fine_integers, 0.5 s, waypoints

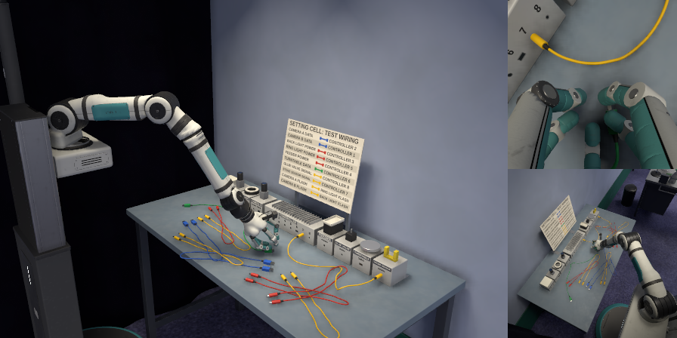R 606 -487 859, 57 -21 -79, -74 27 -61, 30, tips 0 -24 147, 23 -7 146, 13 17 145, -14 19 146, -23 -8 147. Base. Camera -459 -1714 1748, 59 73 -34, 78 -63 0
60589,-48730,85856,-15330,21849,-7491,2999,0,-2386,14661,2269,-745,14650,1310,1714,14532,-1375,1913,14639,-2267,-758,14654,0,0,0

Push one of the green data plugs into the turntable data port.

60265,-49099,85680,-15187,21968,-7473,3360,0,-2395,14661,2280,-755,14647,1511,2239,14811,-1379,1902,14637,-2278,-768,14651,17,-27,-1
